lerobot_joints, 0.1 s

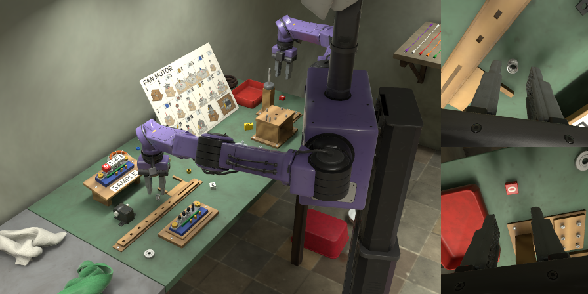R joints 85 108 84 62 67 98 41, 215 -789 943, 0 1 -100, -89 45 1, 40. L joints 89 -12 59 39 -42 -83 -14, 580 -58 862, 0 0 -100, 100 7 0, 32. Torso joints 781. Base. Camera 159 1236 1916, 13 -82 -55, -99 -15 -1
{"right_j1.pos": 84.8, "right_j2.pos": 108.1, "right_j3.pos": 84.1, "right_j4.pos": 62.2, "right_j5.pos": 67.0, "right_j6.pos": 98.2, "right_j7.pos": 40.6, "right_grip.pos": 42, "left_j1.pos": 88.6, "left_j2.pos": -12.4, "left_j3.pos": 58.6, "left_j4.pos": 39.3, "left_j5.pos": -41.9, "left_j6.pos": -83.0, "left_j7.pos": -14.1, "left_grip.pos": 34, "t1.pos": 781.4, "forward.pos": 0.0, "left.pos": 0.0, "turn_left.pos": 0.0}

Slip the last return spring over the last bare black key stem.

{"right_j1.pos": 90.4, "right_j2.pos": 103.8, "right_j3.pos": 67.5, "right_j4.pos": 56.1, "right_j5.pos": 78.1, "right_j6.pos": 85.3, "right_j7.pos": 44.0, "right_grip.pos": 42, "left_j1.pos": 88.5, "left_j2.pos": -12.4, "left_j3.pos": 58.6, "left_j4.pos": 39.2, "left_j5.pos": -41.8, "left_j6.pos": -83.1, "left_j7.pos": -14.2, "left_grip.pos": 34, "t1.pos": 781.5, "forward.pos": 0.0, "left.pos": 0.0, "turn_left.pos": 0.0}
